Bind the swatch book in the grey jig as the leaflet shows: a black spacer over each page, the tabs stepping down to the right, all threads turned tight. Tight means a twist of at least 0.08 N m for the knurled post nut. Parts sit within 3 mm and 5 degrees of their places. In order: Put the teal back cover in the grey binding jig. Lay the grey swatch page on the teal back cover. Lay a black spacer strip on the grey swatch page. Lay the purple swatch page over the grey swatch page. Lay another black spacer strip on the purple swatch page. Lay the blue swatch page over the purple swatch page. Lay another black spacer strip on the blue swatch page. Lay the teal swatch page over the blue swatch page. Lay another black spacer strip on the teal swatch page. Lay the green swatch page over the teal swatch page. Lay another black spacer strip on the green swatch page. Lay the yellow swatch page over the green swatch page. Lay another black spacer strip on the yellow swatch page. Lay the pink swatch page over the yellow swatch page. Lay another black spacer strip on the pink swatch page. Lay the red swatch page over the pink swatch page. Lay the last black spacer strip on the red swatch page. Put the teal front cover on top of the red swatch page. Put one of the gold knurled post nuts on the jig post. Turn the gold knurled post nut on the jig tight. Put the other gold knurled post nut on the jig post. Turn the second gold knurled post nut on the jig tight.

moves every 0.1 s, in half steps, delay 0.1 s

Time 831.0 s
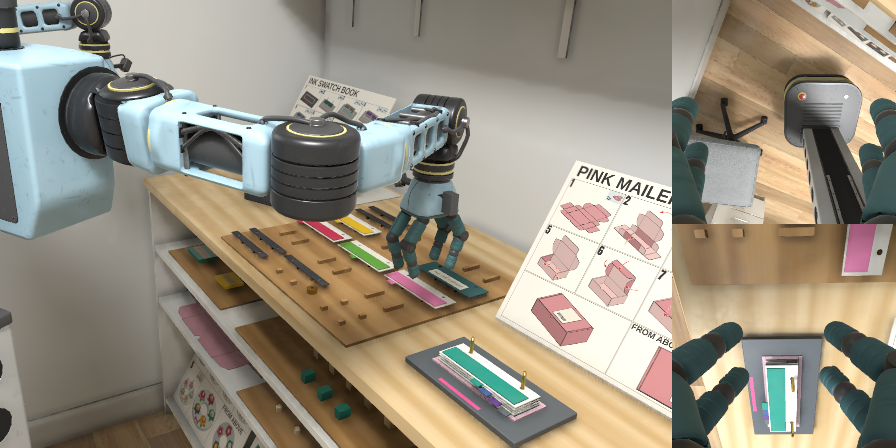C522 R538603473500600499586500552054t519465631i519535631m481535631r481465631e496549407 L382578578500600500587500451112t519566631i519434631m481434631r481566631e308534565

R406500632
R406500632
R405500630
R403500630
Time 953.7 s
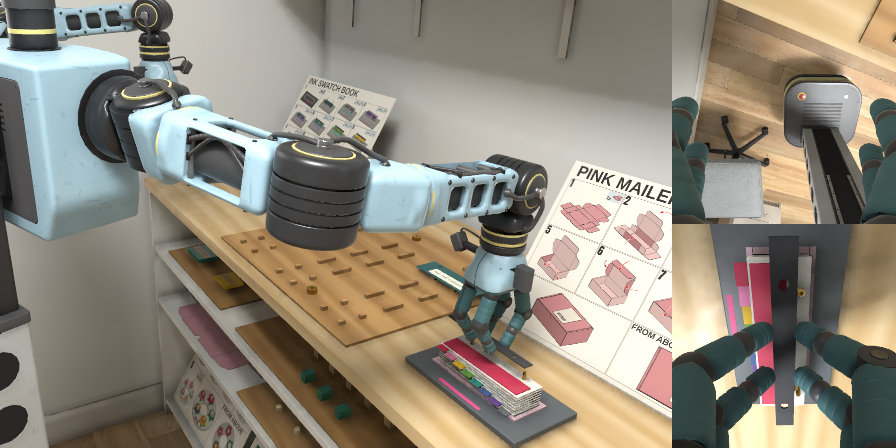C522 R559617438500600500585500552013t519486631i519515631m481515631r481486631e497551393 L412578579500600500578500438112t519566631i519434631m481434631r481566631e336535579

Ri500498499
Rm500498499
Rm500499500r500501500
Ri500499500
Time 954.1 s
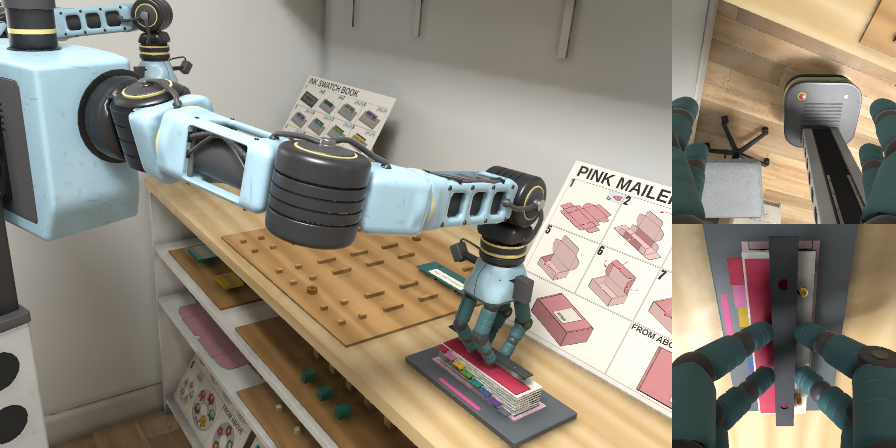C522 R559620437500600500585500552013t519486631i519515631m481515631r481485631e497551393 L412578579500600500578500438112t519566631i519434631m481434631r481566631e336534579

hold
hold
Ri500498499
hold
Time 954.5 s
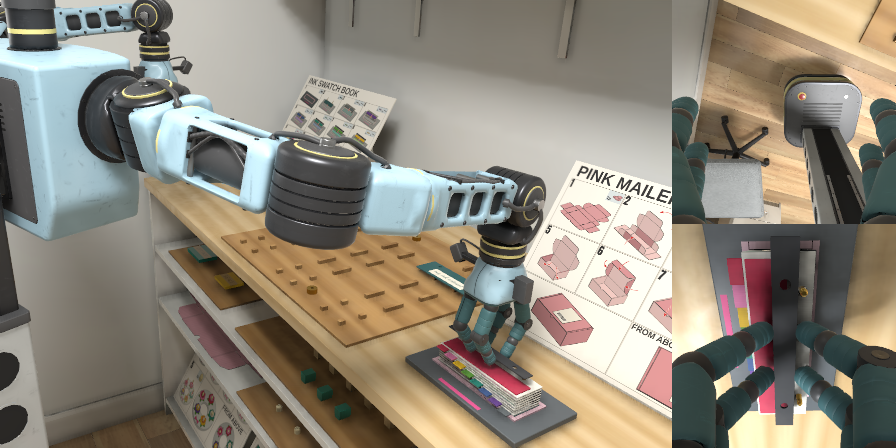C522 R559620437500600500585500552014t519486631i519516632m481515631r481485631e497551393 L412578579500600500578500438112t519566631i519434631m481434631r481566631e336534579

R496498501
Rt500501500
hold
hold
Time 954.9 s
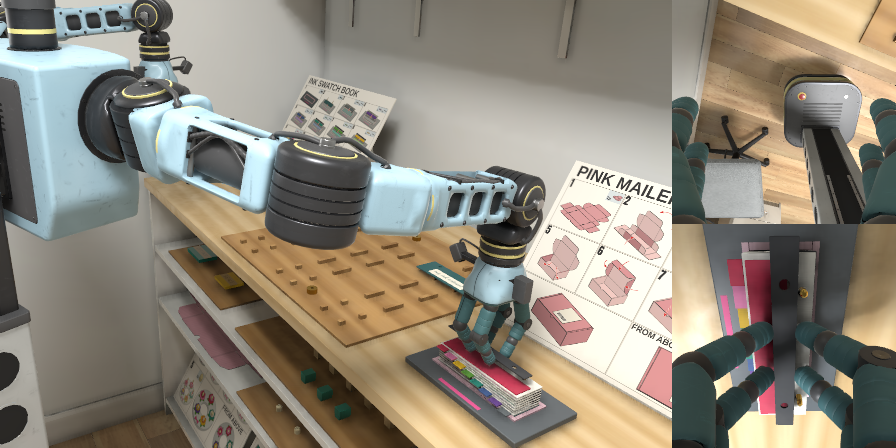C522 R559620438500600500585500552014t519486632i519515631m481515631r481485631e497551393 L412578579500600500578500438112t519566631i519434631m481434631r481566631e336534579

R506498500i500499500
R515498500
R519500501
R518500499
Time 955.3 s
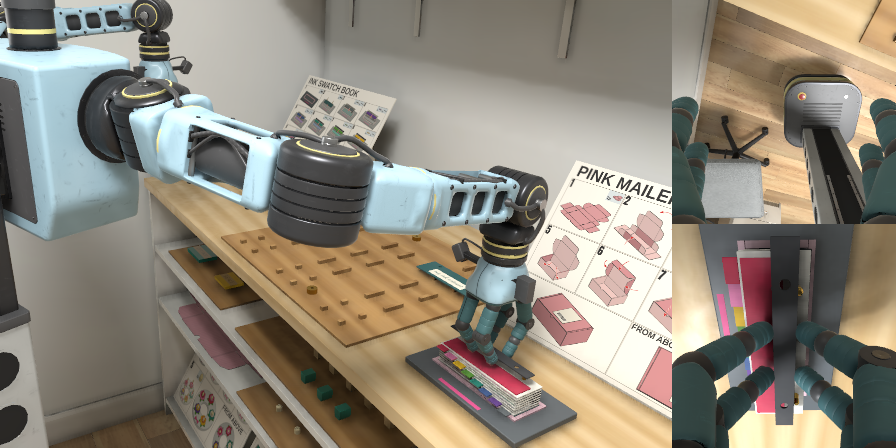C522 R560620438500600500585500552014t519486632i519516631m481515631r481485631e498551394 L412578579500600500578500438112t519566631i519434631m481434631r481566631e336534579

R512500499500498500500
R506500499
R502502500
hold
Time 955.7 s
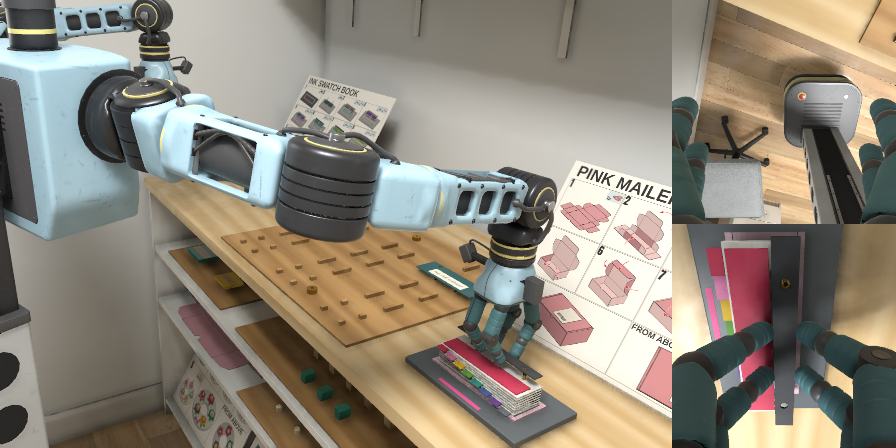C522 R562620438500600500585500552014t519486632i519516631m481515631r481485631e500550396 L412578579500600500578500438112t519566631i519434631m481434631r481566631e336534579

R498504500
R498504499
R498504499
R498504499
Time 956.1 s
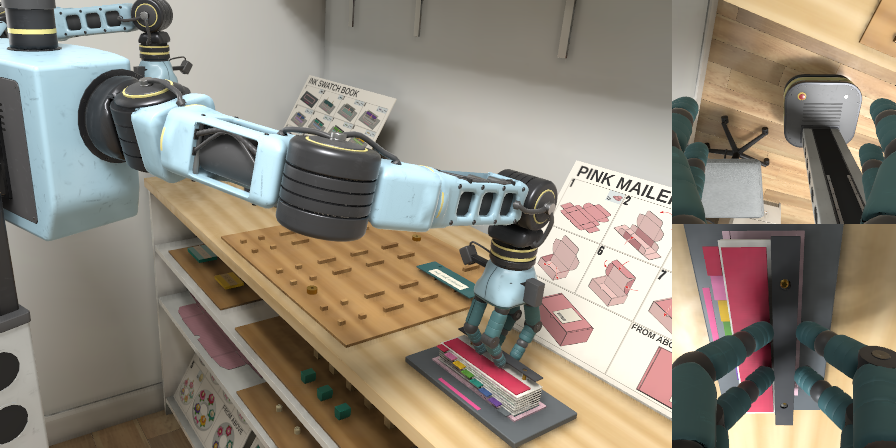C522 R562621438500600500585500553014t519486632i519516631m481515631r481485631e500550396 L412578579500600500578500438112t519566631i519434631m481434631r481566631e336534579

hold
R498500500
hold
hold
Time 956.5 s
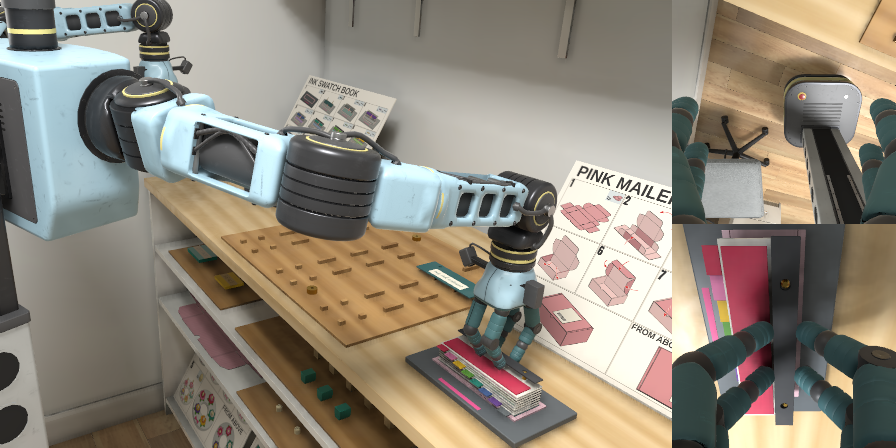C522 R562622438500600500585500553014t519486632i519516631m481515631r481485631e500550396 L412578579500600500578500438112t519566631i519434631m481434631r481566631e336534579

R498498500i500499500m500499500r500501500
R498496500t500501500i500499500m500501500r500501500
R498494500t500498500i500502500m500502500r500498500
R498490500t500495500i500505500m500504500r500495500
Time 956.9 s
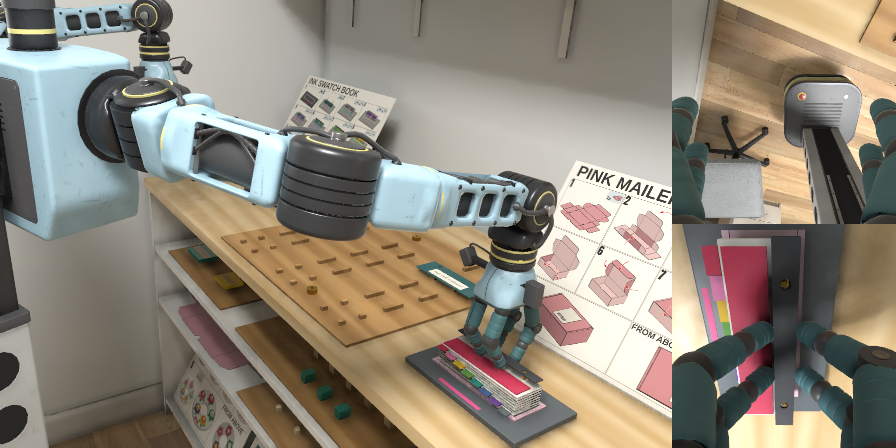C522 R562622438500600500585500553014t519486632i519516632m481516631r481485631e500550396 L412578579500600500578500438112t519566631i519434631m481434631r481566631e336534579

R498476500t500488500i500511500m500510500r500489500
R497458505t500479500i500520500m500520500r500480500
R494434526i500516499
R493418553t500489499m500512499
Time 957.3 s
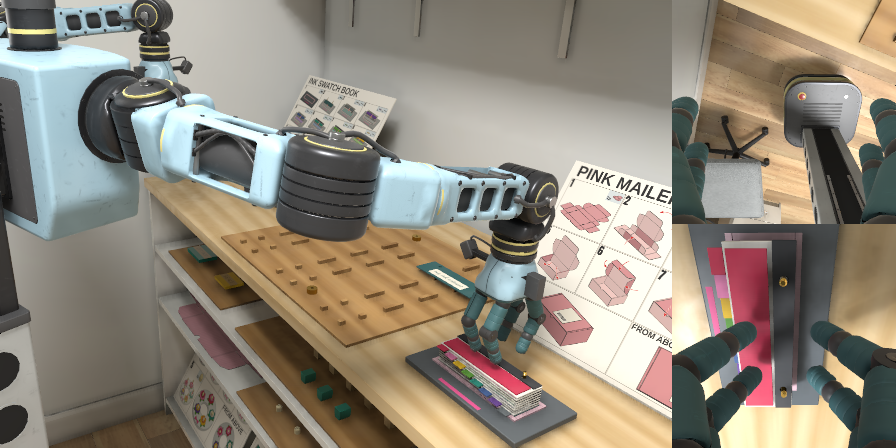C522 R563618438500600500585500553043t519470632i519529632m481529632r481472632e500550396 L412578579500600500578500438112t519566631i519434631m481434631r481566631e336534579

R493418586
R492428614
R491448632
R489466643
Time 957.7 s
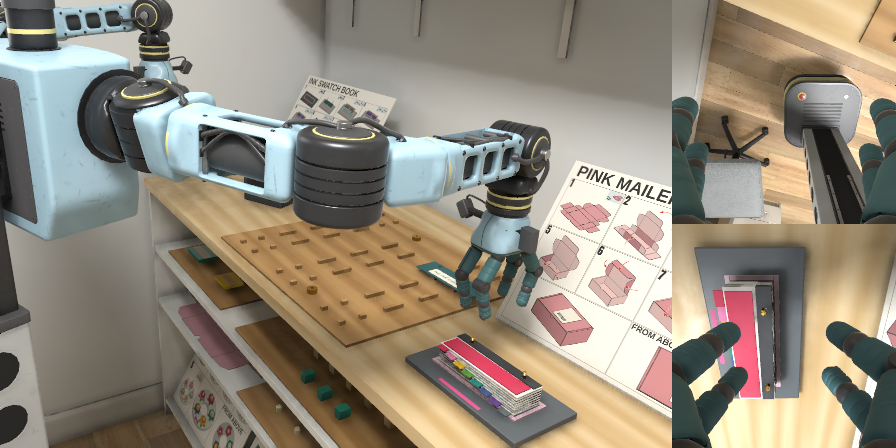C522 R562606451500600500585500553057t519463631i519536631m481537631r481464631e503548400 L412578579500600500578500438112t519566631i519434631m481434631r481566631e336534579

R489480648e548468597
R489490649e546468606
R490494651e540468614
R490498651e533476622
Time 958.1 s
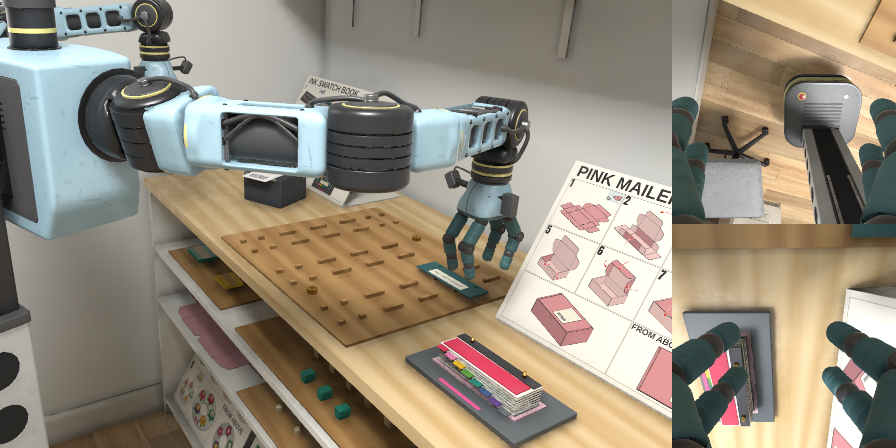C522 R561603474500600500585500553057t519463631i519536631m481537631r481464631e511544413 L412578579500600500578500438112t519566631i519434631m481434631r481566631e336534579

R491502651e525480628
R491510651
R494524646
R495542640
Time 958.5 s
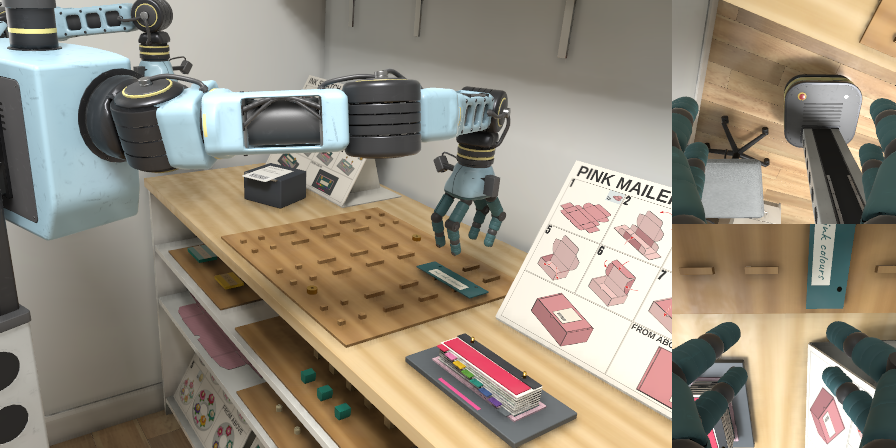C522 R560604497500600499585501553057t519463631i519536631m481537631r481464631e515540433 L412578579500600500578500438112t519566631i519434631m481434631r481566631e336534579

R496566621
R496582598
R498582563
R498570532
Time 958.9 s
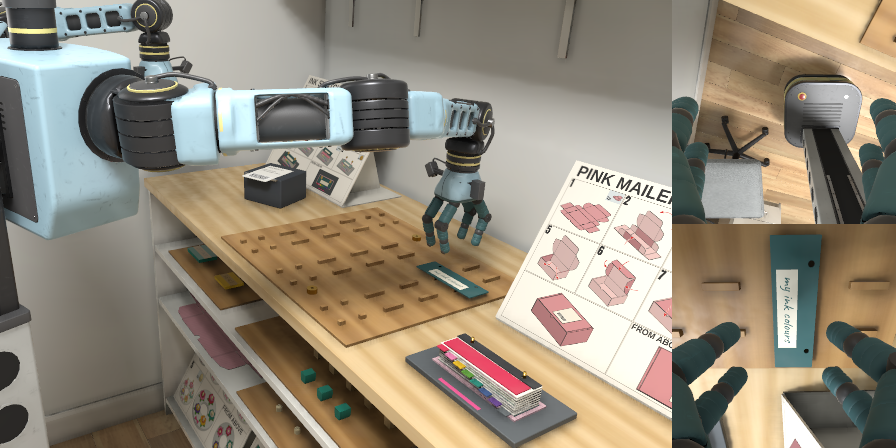C522 R560613516499600499585501553057t519463631i519536631m481537631r481464631e515544454 L412578579500600500578500438112t519566631i519434631m481434631r481566631e336534579

R501546510
R500526500
hold
hold
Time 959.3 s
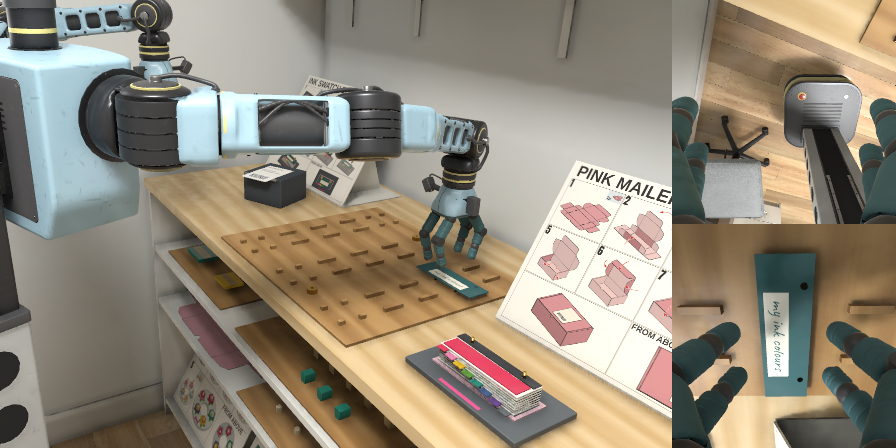C522 R560621519500600500585500553057t519463631i519536631m481537631r481464631e513549460 L412578579500600500578500438112t519566631i519434631m481434631r481566631e336534579

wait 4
R497498497
R499498496
hold
hold
